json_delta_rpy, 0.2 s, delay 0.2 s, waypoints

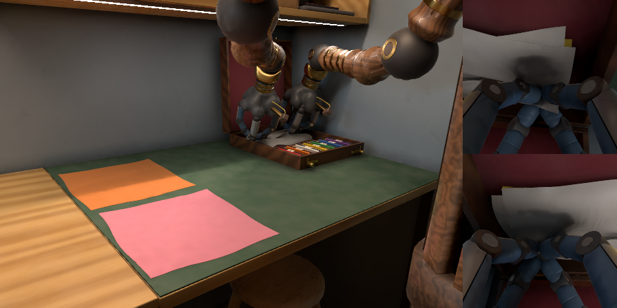R 834 -341 43, 41 4 -91, 53 81 27, 8, tips 0 -15 175, 13 -1 174, 0 13 174, -12 1 173. L 803 -165 41, 42 -10 -90, -71 58 -39, 10, tips 0 16 177, 13 1 176, 0 -14 176, -13 -1 175. Base. Camera -223 471 324, 85 -46 -28, -47 -88 3

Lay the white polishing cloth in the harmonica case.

{"right": {"position": {"x": 0.4, "y": -0.1, "z": 2.0}, "rotation": {"roll": -0.3, "pitch": -0.6, "yaw": 0.5}, "grip": 0.07, "thumb": {"thumb_x": 0.0, "thumb_y": -4.0, "thumb_z": 2.0}, "index": {"index_x": 4.5, "index_y": 1.0, "index_z": 3.0}, "middle": {"middle_x": 0.0, "middle_y": 5.0, "middle_z": 3.0}, "ring": {"ring_x": -5.5, "ring_y": -1.0, "ring_z": 3.0}}, "left": {"position": {"x": 0.6, "y": -0.9, "z": 1.8}, "rotation": {"roll": 0.1, "pitch": -0.9, "yaw": -0.1}, "grip": 0.13, "thumb": {"thumb_x": 0.0, "thumb_y": 6.6, "thumb_z": 1.7}, "index": {"index_x": 9.8, "index_y": -1.7, "index_z": 3.1}, "middle": {"middle_x": 0.1, "middle_y": -9.2, "middle_z": 3.1}, "ring": {"ring_x": -9.8, "ring_y": 0.5, "ring_z": 4.1}}, "base": {"forward": -0.8, "left": 0.6, "turn_left": 0.0}}
